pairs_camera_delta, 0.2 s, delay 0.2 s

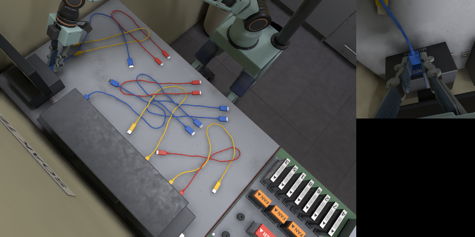R -449 -199 982, -49 63 60, 71 69 -14, 19. Base. Camera 1786, 12 -32 -94

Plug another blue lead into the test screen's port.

position x=+0 y=+0 z=+0 rotation rx=+0.0 ry=-0.1 rz=+0.0 grip=+11
